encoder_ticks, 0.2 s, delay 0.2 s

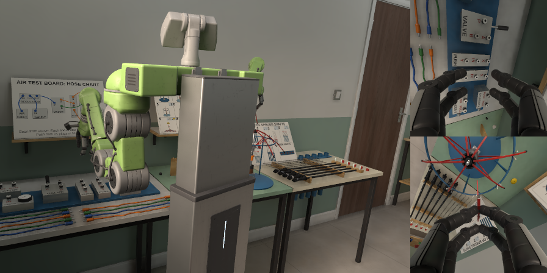R joints 67 73 28 33 116 153 21, 334 -795 418, 13 -30 -95, 89 46 -2, 0, tips 18 -6 146, 18 8 147, -18 6 145, -18 -5 145. L joints -10 -7 83 61 116 153 -65, 554 113 246, 37 -7 -93, 91 -16 37, 40, tips 18 28 147, 18 -28 146, -18 -28 147, -18 28 146. Torso joints 588. Base. Camera -749 704 639, 68 -70 -22, -70 -71 7
2813,2877,2367,2425,3368,3792,2290,0,18,-6,146,18,8,147,-18,6,145,-18,-5,145,1937,1967,2990,2746,3363,3794,1309,40,18,28,147,18,-28,146,-18,-28,147,-18,28,146,588,0,0,2048

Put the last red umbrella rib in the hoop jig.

2845,2758,2483,2353,3501,3666,2345,0,18,9,138,18,-17,134,-18,-14,134,-18,15,134,1937,1972,2972,2760,3358,3798,1305,40,18,28,147,18,-28,146,-18,-28,147,-18,28,146,591,0,0,2048
